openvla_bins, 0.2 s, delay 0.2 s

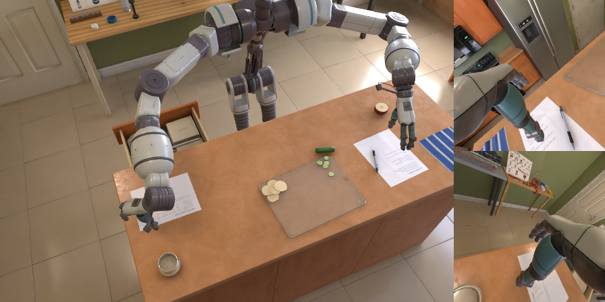R -330 270 1464, 4 57 82, -93 -29 25, 105, tips 22 -5 153, 30 121 154, 6 121 155. L 739 -67 1649, 6 73 68, -11 -67 73, 119, tips 21 14 152, 30 -130 153, 6 -130 155. Base. Camera 1681, -5 -60 -79

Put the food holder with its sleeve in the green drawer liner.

152 159 127 125 95 81 225 128 128 128 128 128 128 128 128 128 128 128 128 128 128 128 255 128 128 128 128 128 128 128 128 128 128 128 128
